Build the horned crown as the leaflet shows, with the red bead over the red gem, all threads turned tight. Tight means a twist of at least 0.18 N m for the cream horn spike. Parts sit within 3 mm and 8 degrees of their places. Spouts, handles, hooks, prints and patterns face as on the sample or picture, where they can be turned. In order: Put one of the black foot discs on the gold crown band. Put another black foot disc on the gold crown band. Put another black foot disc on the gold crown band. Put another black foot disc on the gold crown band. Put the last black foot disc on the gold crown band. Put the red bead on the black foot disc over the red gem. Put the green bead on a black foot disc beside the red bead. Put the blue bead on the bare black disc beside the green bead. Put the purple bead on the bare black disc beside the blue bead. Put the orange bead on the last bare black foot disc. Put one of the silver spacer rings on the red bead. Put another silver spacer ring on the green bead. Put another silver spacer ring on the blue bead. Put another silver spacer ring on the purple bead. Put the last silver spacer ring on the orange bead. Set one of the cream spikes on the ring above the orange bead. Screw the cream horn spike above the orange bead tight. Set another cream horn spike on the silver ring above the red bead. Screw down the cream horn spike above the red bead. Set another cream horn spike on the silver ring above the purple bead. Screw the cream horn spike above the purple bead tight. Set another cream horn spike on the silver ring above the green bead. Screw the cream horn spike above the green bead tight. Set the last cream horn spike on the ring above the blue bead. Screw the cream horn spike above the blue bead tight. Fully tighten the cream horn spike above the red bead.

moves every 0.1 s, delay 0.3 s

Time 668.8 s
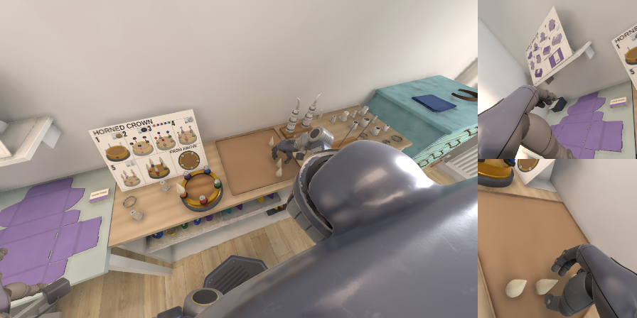C552 R553660374500600500421500562039t514520625i524573625m506574625r490540566l479539560e564626288 L377609259455583534566556450096t515512623i521394624m504394625r487393622l472396602e478624236 E463552

hold
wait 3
R499504498
R499510498
R499516498
R499519499t501505500i500496500m500496500
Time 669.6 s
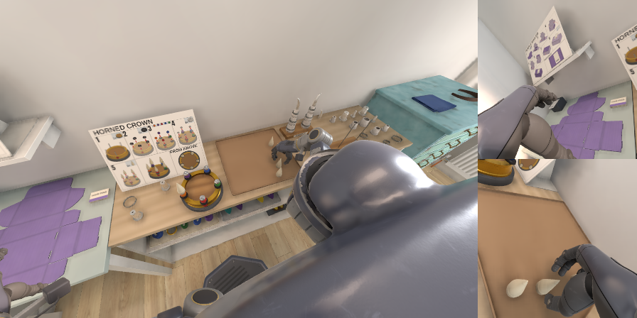C552 R553660374500600500421500562039t514520625i524573625m506574625r490540566l479539560e563626287 L377609259455583534566556450096t515512623i521394624m504394625r487393622l472396602e478624236 E463552

R500516499t501506500i500495500
R500510499t500506500m501495500
R500504499t500505500i500495500m501495500
Rt500505500i500495500m500495500
Rt500505500i500495500m500495500
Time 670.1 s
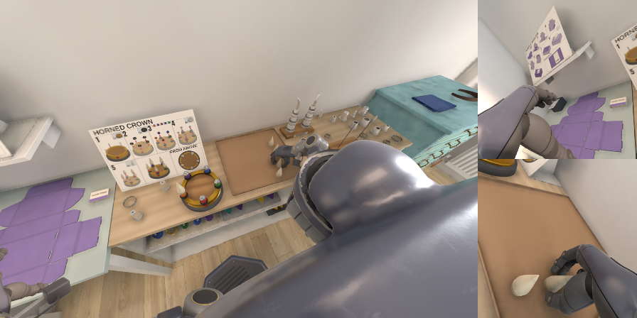C552 R553669374500600500421500562030t515524625i524569625m506571625r490540566l479539560e561628286 L377609259455583534566556450096t515512623i521394624m504394625r487393622l472396602e478624236 E463552

Rt500500499i499495500m500495500
Rt500504499i499498500m500499500
Rt501512497i499496499m500497499r500501498l500500498
R500498498t502519495i499494498m499495497r500500497
R500493498t502519494i499492497m499493496r500500497l501500497
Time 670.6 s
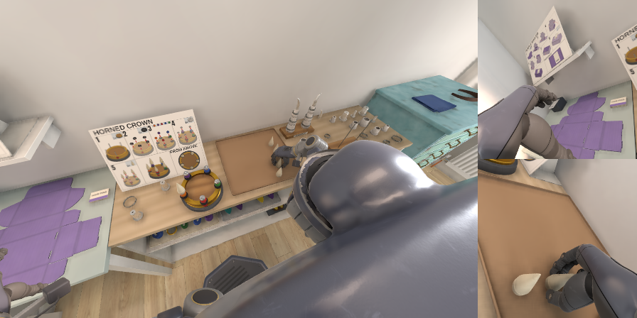C552 R553670374500600500421500562022t515527625i524564626m507564626r490540566l479539560e561628286 L377609259455583534566556450096t515512623i521394624m504394625r487393622l472396602e478624236 E463552

R500486499i498490497m500491497r500500497
R500473499m500491497r500500497l501501497
R499461498r500500497e511493506
R495459496r500500497l500500498
R491464493499499500500i499490497r500501497l500500498
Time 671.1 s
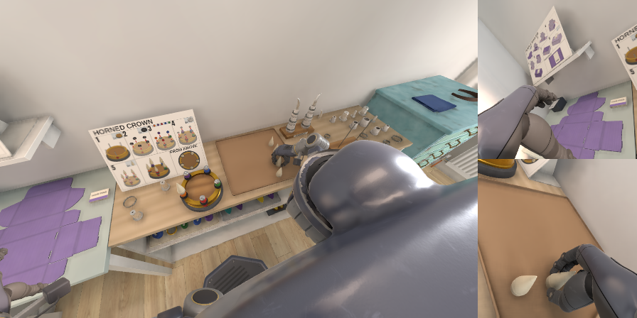C552 R553665374500600500421500562019t515530624i524565626m506565625r490540562l479539556e561628286 L377609259455583534566556450096t515512623i521394624m504394625r487393622l472396602e478624236 E463552

R488475492500492500500
R487484491500486500500
R485490489500483500500r499501498l500501499
R482493487500482500500
R480495486500482501500
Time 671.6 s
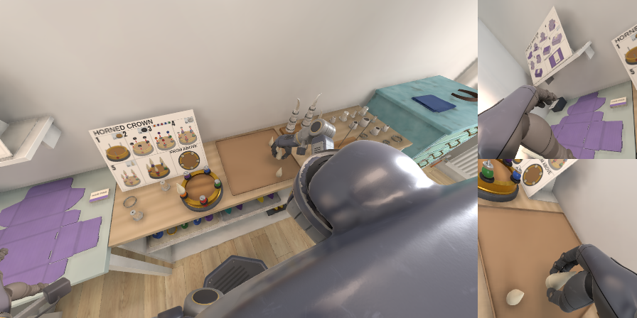C552 R549648371500600500417500555019t515530624i524564626m506565625r490541558l479540553e565625289 L377609259455583534566556450096t515512623i521394624m504394625r487393622l472396602e478623236 E463552

R479496486500482501500t501517495r500502499l500501499
R478497486500482500500
R478497485499482500500e503497506
R478497485499482500500
R479497485500483500500
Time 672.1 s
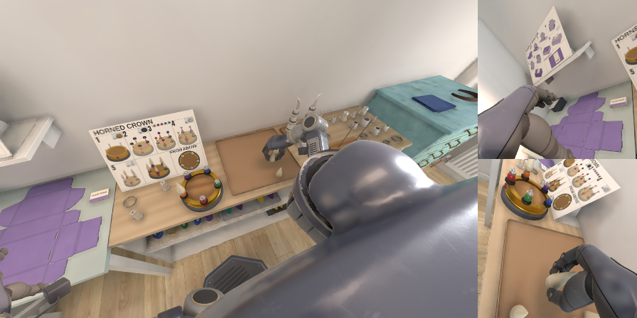C552 R538645365500600501403500524019t515530624i524564625m506565625r490542556l478541551e566624292 L377609259455583534566556450096t515512623i521394624m504394625r487393622l472396602e478624236 E463552

R479497485500483500500
R478497485500482500500
R479497486500482500500e504494510
R479497486500483500500e509490511
R479497485500483501500e509489512
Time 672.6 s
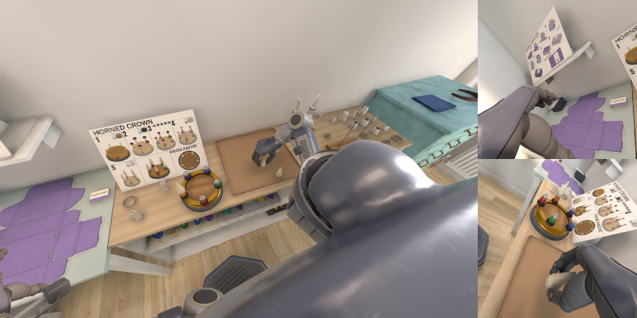C552 R526644358500600500400500490019t514530624i524564625m506565625r490543556l478542551e566623296 L377609259455583534566556450096t515512623i521394624m504394625r487393622l472396602e478624236 E463552

R478496485500482501500e508488514
R478496486500482500500e507487517
R478497486500482500500e505486518
R479497485500482500500e504485519
R479497485500483500500e501485520
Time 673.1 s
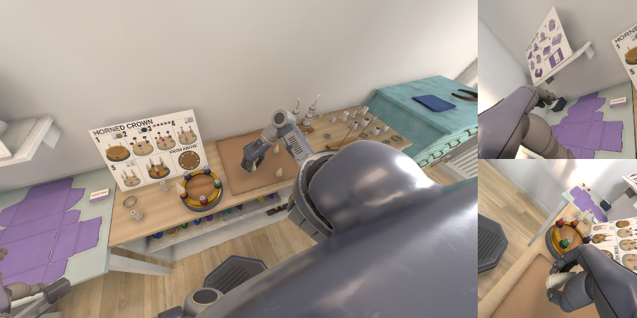C552 R514642351500600500409500457019t514530624i524564625m506565625r490543556l478542551e570618302 L377609259455583534565556450096t515512623i521394624m504394625r487393622l472396602e478624236 E463552

R478497485500483501500e496488520
R478497485500482501500e493488521
R479497485500482500500t503517495i498490497e492485523
R479496485500483500500e488487522
R478497485500483500500e483491520
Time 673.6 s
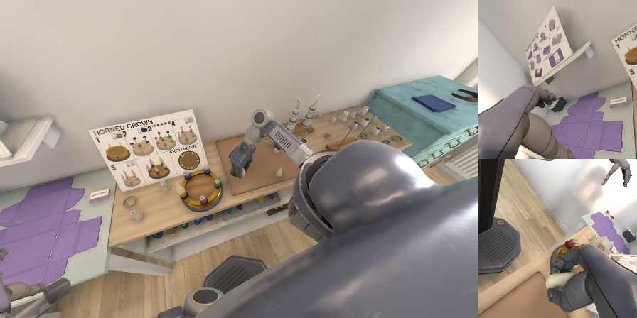C552 R502641343500600500429500430019t514530624i524564625m506565625r490543556l478542551e571610313 L377609259455583534566556450096t515512623i521394624m504394625r487393622l472396602e478623236 E463552

R478497485500482500500e482488522
R479497486500482501500e482484523
R479497486500483501500e479486521
R479497485500483500500
R479497485500482500500
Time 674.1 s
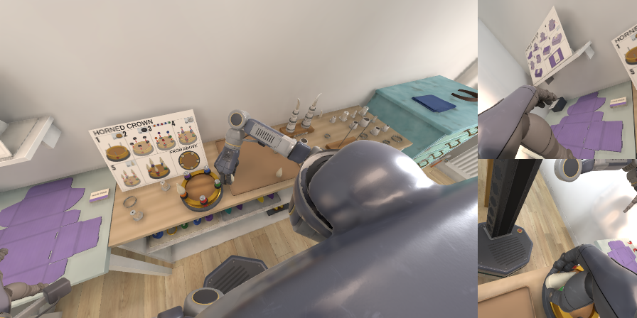C552 R490640336500600500457500410019t515530624i524564625m506564625r490543556l478542551e564603325 L377609259455583534566556450096t515512623i521394624m504394625r487393622l472396602e478623236 E463552

R478496485500482500500e472487517
R479497485500482500500e472481518
R479497486500483501500e470484514
R479497486500483501500
R480498486500482500500
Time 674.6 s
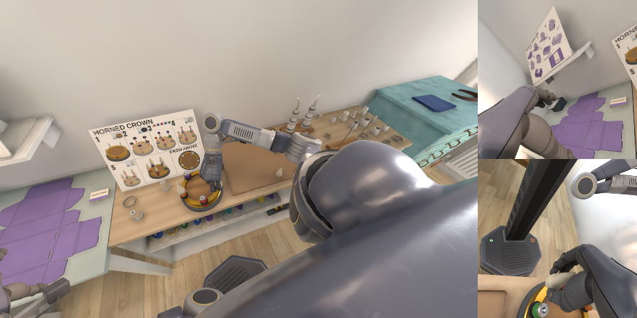C552 R478638329500600500489500401019t515530624i524564625m506564625r490543556l478542551e551596335 L377609259455583534566556450096t515512623i521394624m504394625r487393622l472396602e478624236 E463552

R482499487500482500500e467487507
R484500489500484500500e471483507
R487502490500487500500e475487504
R490506492500492500500
R493508495
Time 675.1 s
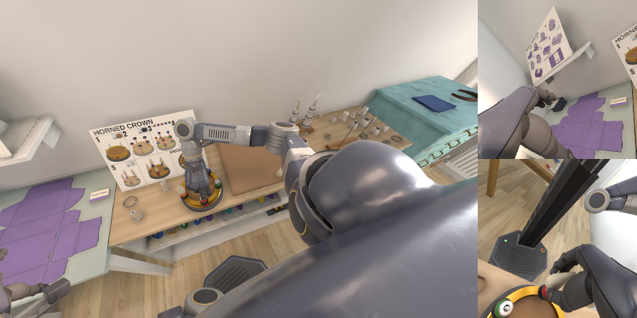C552 R468638322500600500523500403019t515530624i524564625m506564625r490543556l478542551e534589341 L377609259455583534566556450096t515512623i521394624m504394625r487393622l472396602e479623236 E463552

R497506497
Rt501516496
hold
hold
hold
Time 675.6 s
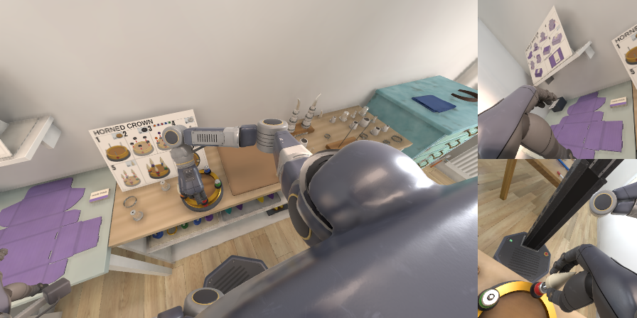C552 R463641320500600500533500405019t515530624i524564625m506564625r490543556l478542551e526587342 L377609259455583534566556450096t515512623i521394624m504394625r487393622l472396602e479623236 E463552

R500500499
R500501499502500499500
R499502501505500497500
R498503502505500496500
R499504501503500497500
R500504499
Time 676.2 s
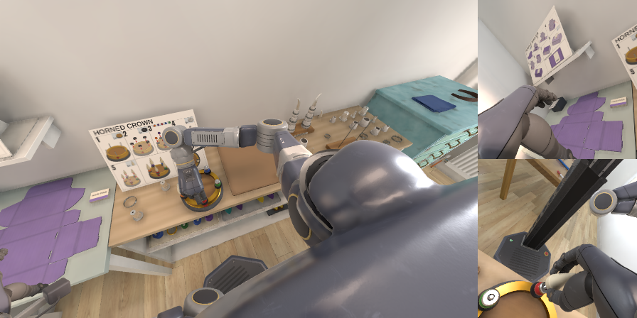C552 R463641320501600501532500405019t515530625i524564625m506564625r490543556l478542551e525587341 L377609259455583534566556450096t515512623i521394624m504394625r487393622l472396602e478623236 E463552

R501505499
R501505499
R501505499
R500505499
R500505499
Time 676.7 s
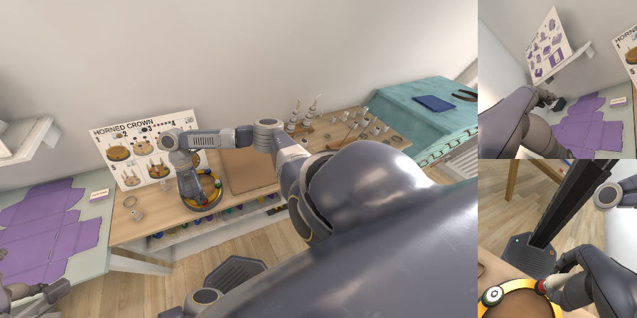C552 R463644321505600505533503406019t515530625i524564625m506564625r490543556l478542551e523587341 L377609259455583534566556450096t515512623i521394624m504394625r487393622l472396602e479623236 E463552

Rt502518495
R500499499
hold
R500500499
hold
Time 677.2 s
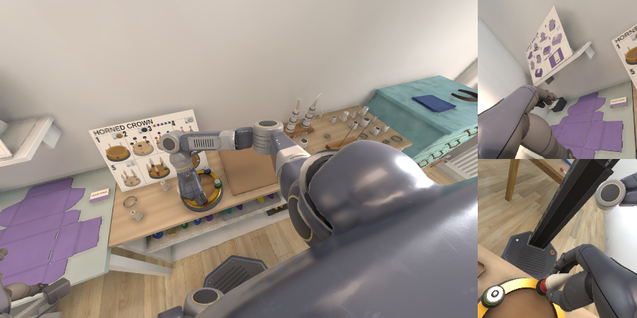C552 R463646321505600505533503405019t515529625i524563625m506564625r490543556l478542551e523588341 L377609259455583534566556450096t515512623i521394624m504394625r487393622l472396602e478623236 E463552

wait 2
R500500499497503503500
R501500499495508505500
R501500498497515504500t501516495i499492498m500494498
R500500498499523502500
R500500498500535501500e533513495
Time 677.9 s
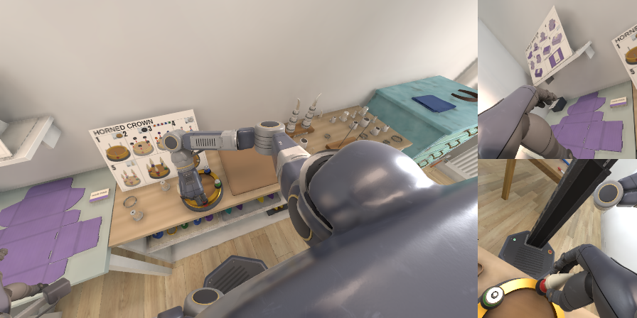C552 R463646321503600502529501404019t515529625i524563625m506564625r490543556l478542551e524589341 L377609259455583534566556450096t515512623i521394624m504394625r487393622l472396602e478623236 E463552

R500500498500543500500
R500500498499536500500t502516496
R499500498500524501500e522508492
R499500498500518500500
R499500498500516500500
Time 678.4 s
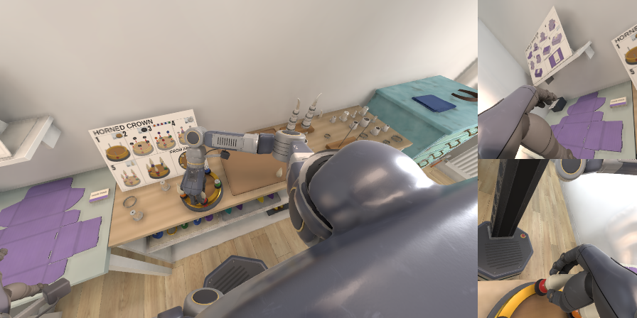C552 R463645320500600500472500404019t513529625i524563625m506564625r490543556l478542551e540595338 L377609259455583534566556450096t515512623i521394624m504394625r487393622l472396602e478624236 E463552

R500500498500516500500t504516496m500495498
R500500498500519500500
R500500498500531500500e524510486
R500500498500543500500
R500500498501549500500
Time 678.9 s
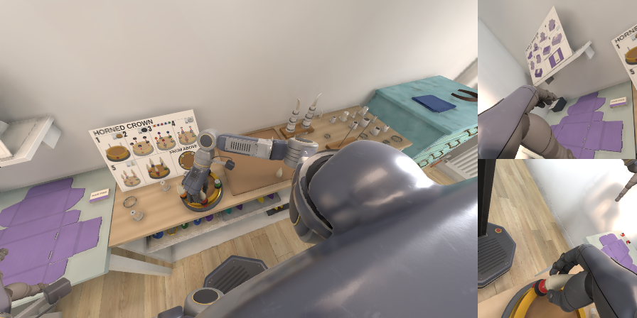C552 R463646320500600500441500419019t514529625i524563625m506563625r490543556l478542551e550600333 L377609259455583534566556450096t515512623i521394624m504394625r487393622l472396602e478623236 E463552

R500501498501550500500
R500501498500550500500
R500500498500550500500
R500500498500550500500
R499500498500550500500
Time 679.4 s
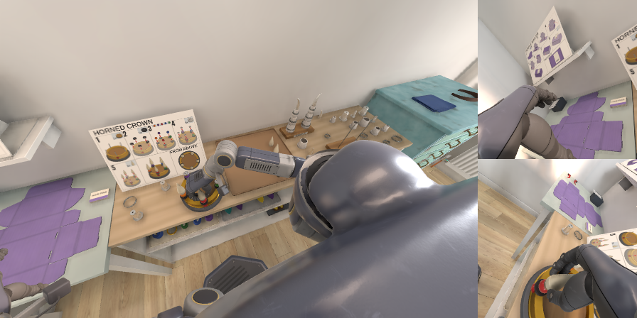C552 R463646320500600500401500490019t514529625i524563625m506564625r490543556l478542551e563608321 L377609259455583534566556450096t515512623i521394624m504394625r487393622l472396602e478624236 E463552

R499500498501551500500t506516496
R499500499501549499500
R500500499500540499500
R500500498501529499500t504512497i498495499m500496499
R500500498501516499500t501504499i499498499m500499499
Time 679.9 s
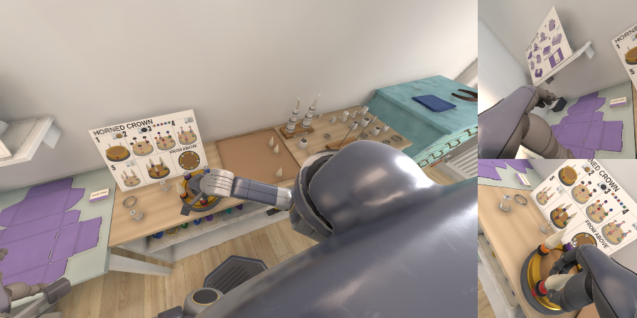C552 R462645320499600500433500575020t514529625i524562625m506564625r490543556l478542551e554626301 L377609259455583534566556450096t515512623i521394624m504394625r487393622l472396602e478624236 E463552

Rt500499500i500501500m500501500
R501501498t500498500i501502500m500502500
Rt501497500i501503500m500503500
Rt501496500i500504500m500504500
Rt501496500i499505500m500506500r500498504l500499501
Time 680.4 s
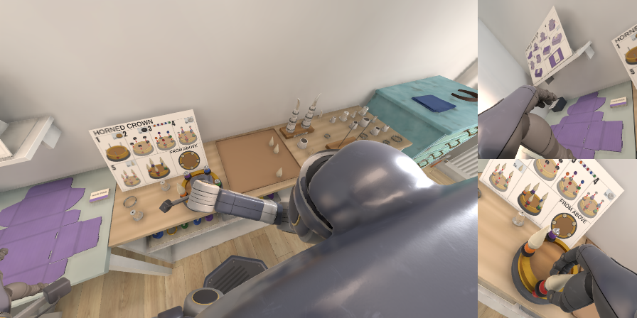C552 R463646320499600500465500594022t513527625i524564625m506565625r490543556l478542551e542631292 L377609259455583534566556450096t515512623i521394624m504394625r487393622l472396602e478624236 E463552

Rt501498500m500504500r500499503l501498505
Rm500501500r500498507l500499504
Rt501501499m500498500r500500504l500499503
R500500499500499500500r500500504l500500502
R500502500500494500500m500499500r500500502
